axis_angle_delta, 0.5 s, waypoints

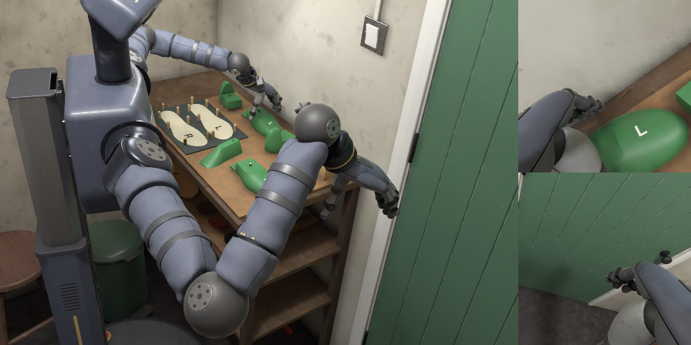R 448 -377 321, 0 0 -100, 100 0 0, 96, tips 15 -12 123, 21 106 124, 4 106 125, -13 107 122, -28 104 102. L 532 463 63, 0 0 -100, -95 -31 0, 96, tips 15 10 124, 21 -104 125, 4 -104 125, -12 -105 122, -28 -103 103. Base. Camera 42 -1061 925, 25 78 -57, 96 -27 5

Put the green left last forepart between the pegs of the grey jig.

right position: 0.0 0.0 0.0; thumb: 0.0 0.0 0.0
left position: 0.0 0.0 -3.6; rotation: -0.02 -0.90 -0.43 0.1; gripper: 8.6; thumb: 0.0 -1.0 0.1; index: 0.0 0.6 0.1; middle: 0.0 0.7 0.0; ring: 0.0 0.9 0.0; little: 0.0 0.6 0.3
